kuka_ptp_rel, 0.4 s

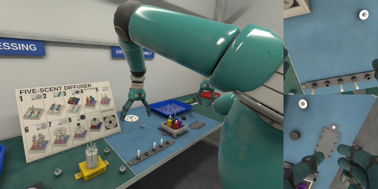R joints 90 87 -90 116 -83 73 21, 395 -331 149, 0 1 -100, -91 -42 0, 19, tips 0 -19 146, 12 18 147, -12 18 147. L joints 115 40 -121 82 -57 57 -57, 519 120 128, 1 0 -100, -26 -97 0, 126, tips 0 74 145, 12 -74 147, -12 -74 147. Torso joints 485. Base. Camera 2 522 436, 74 -61 -28, -63 -78 5

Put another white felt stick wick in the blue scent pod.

R: GRIP(19.3)
L: PTP_REL {A1 0.66, A2 1.60, A3 -0.95, A4 4.21, A5 -1.87, A6 -1.58, A7 0.46}
L: GRIP(105.5)
L: SET_thumb({thumb_x 0.0, thumb_y -13.2, thumb_z 0.0})
L: SET_index({index_x 0.0, index_y 13.6, index_z 0.2})
L: SET_middle({middle_x 0.0, middle_y 11.9, middle_z -0.1})
